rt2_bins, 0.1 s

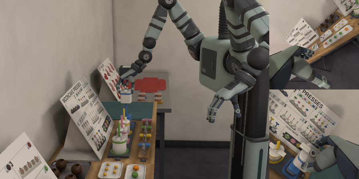R 464 -223 180, 8 24 -97, 94 -33 0, 48, tips 13 8 105, 20 69 105, 5 69 105, -9 36 46. L 307 471 273, 0 0 -100, -100 0 0, 81, tips 13 10 103, 18 -89 104, 3 -89 105, -11 -90 102. Base. Camera 805 1329 625, -23 -94 -26, -97 25 -2

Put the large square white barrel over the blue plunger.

0 128 128 118 128 128 128 148 128 128 128 128 128 128 128 128 128 128 128 128 128 128 128 128 128 128 0 128 128 128 128 128 128 128 128 128 128 128 128 128 128 128
